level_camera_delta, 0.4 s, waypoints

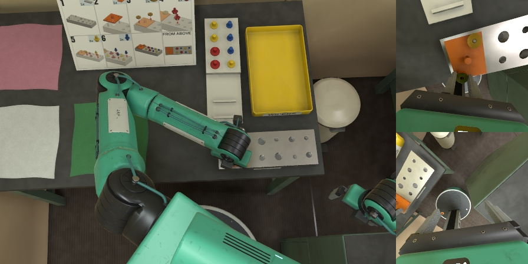R 413 1127 92, 0 100 0, 82 0 -57, 110. L 98 1292 254, 0 100 0, 93 0 -37, 27. Base. Camera 2221, 0 97 26, 100 0 0

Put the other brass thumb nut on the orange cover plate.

R500500500500500500500 L500503500500584500473 B500500500
